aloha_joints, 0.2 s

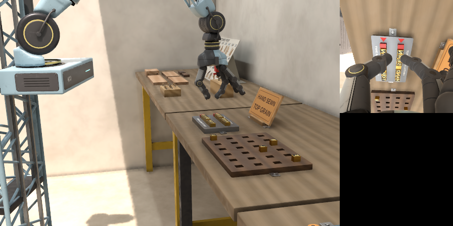R joints -26 38 -1 107 0 35 9, 638 274 97, 0 -1 -100, 96 28 0, 17, tips 0 -22 176, 30 112 167, 0 19 178, -30 113 166. Torso joints 555. Camera 629 -1322 402, -10 97 -23, 99 9 -3
[-0.454, 0.662, -0.012, 1.871, 0.001, 0.608, 0.161, 0.11, 0.000, -0.022, 0.176, 0.030, 0.112, 0.167, 0.000, 0.019, 0.178, -0.030, 0.113, 0.166, 0.555]

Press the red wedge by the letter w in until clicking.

[-0.455, 0.594, -0.011, 1.883, 0.001, 0.670, 0.163, 0.27, 0.000, -0.034, 0.176, 0.030, 0.123, 0.159, 0.000, 0.031, 0.178, -0.030, 0.124, 0.157, 0.555]
